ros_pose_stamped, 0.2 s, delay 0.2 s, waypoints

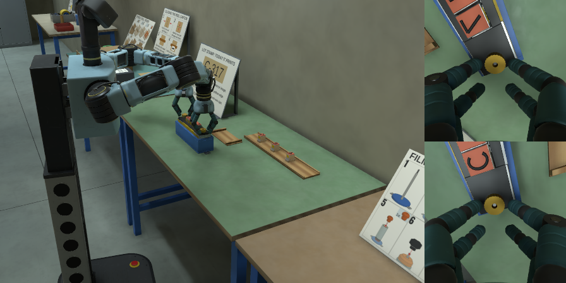R 468 39 104, 0 0 -100, 100 -8 0, 30, tips 19 -23 131, 19 23 131, -19 21 131, -19 -21 130. L 434 261 102, 0 0 -100, -97 24 0, 30, tips 19 23 131, 19 -24 131, -19 -22 131, -19 22 131. Base. Camera 57 -1567 826, 24 87 -42, 96 -27 0
right_pose: {position: {x: 0.4680, y: 0.0388, z: 0.1041}, orientation: {x: -0.736, y: -0.677, z: 0.002, w: 0.000}}
right_gripper: {position: 0.0297}
right_thumb: {thumb_x: 0.0188, thumb_y: -0.0230, thumb_z: 0.1309}
right_index: {index_x: 0.0186, index_y: 0.0229, index_z: 0.1311}
right_middle: {middle_x: -0.0186, middle_y: 0.0214, middle_z: 0.1306}
right_ring: {ring_x: -0.0186, ring_y: -0.0214, ring_z: 0.1305}
left_pose: {position: {x: 0.4341, y: 0.2610, z: 0.1024}, orientation: {x: 0.617, y: -0.787, z: 0.000, w: 0.001}}
left_gripper: {position: 0.0304}
left_thumb: {thumb_x: 0.0188, thumb_y: 0.0231, thumb_z: 0.1310}
left_index: {index_x: 0.0186, index_y: -0.0235, index_z: 0.1315}
left_middle: {middle_x: -0.0186, middle_y: -0.0216, middle_z: 0.1311}
left_ring: {ring_x: -0.0186, ring_y: 0.0219, ring_z: 0.1307}
base: {forward: 0.0000, left: 0.0000, turn_left: 0.000}

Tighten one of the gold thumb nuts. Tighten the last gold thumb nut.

right_pose: {position: {x: 0.4845, y: 0.0470, z: 0.1030}, orientation: {x: -0.286, y: -0.958, z: 0.003, w: 0.000}}
right_gripper: {position: 0.0300}
right_thumb: {thumb_x: 0.0188, thumb_y: -0.0233, thumb_z: 0.1308}
right_index: {index_x: 0.0186, index_y: 0.0236, index_z: 0.1310}
right_middle: {middle_x: -0.0186, middle_y: 0.0231, middle_z: 0.1310}
right_ring: {ring_x: -0.0186, ring_y: -0.0217, ring_z: 0.1308}
left_pose: {position: {x: 0.4162, y: 0.2555, z: 0.1023}, orientation: {x: 0.928, y: -0.371, z: -0.002, w: -0.001}}
left_gripper: {position: 0.0305}
left_thumb: {thumb_x: 0.0188, thumb_y: 0.0226, thumb_z: 0.1310}
left_index: {index_x: 0.0186, index_y: -0.0228, index_z: 0.1314}
left_middle: {middle_x: -0.0186, middle_y: -0.0234, middle_z: 0.1310}
left_ring: {ring_x: -0.0186, ring_y: 0.0228, ring_z: 0.1309}
base: {forward: -0.0003, left: 0.0002, turn_left: 0.001}
